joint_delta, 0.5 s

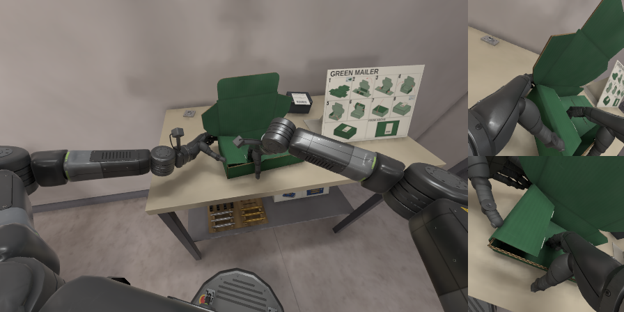R joints 78 18 -83 93 56 -73 57, 490 39 906, -16 2 -99, 92 37 -14, 92, tips 15 -7 125, 21 99 125, 3 101 126, -12 100 121, -27 98 105. L joints 78 66 -103 115 163 22 -4, 515 165 958, 32 -87 -38, -93 -36 3, 96, tips 16 27 115, 22 -119 116, 4 -120 117, -12 -121 113, -28 -116 93. Torso joints 294. Base. Head 13 45. Camera 89 21 1384, 66 16 -73, 23 -97 -1

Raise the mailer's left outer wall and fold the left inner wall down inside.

R511470503439565470456497t501503500i500500500m504499500r500500500l500501500 L487492505495417506616499t498499500i500500500m500500500l500499499 B500500500
